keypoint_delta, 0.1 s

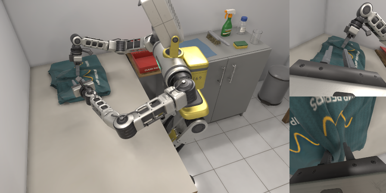R -436 873 1173, -11 96 -27, 37 -21 -90, 34. L -383 801 998, -55 14 83, 83 0 55, 33. Base. Camera 1748, -1 68 73, 100 1 0

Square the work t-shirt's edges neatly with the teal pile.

R497489507501501498504496491 L500500500 B500500500
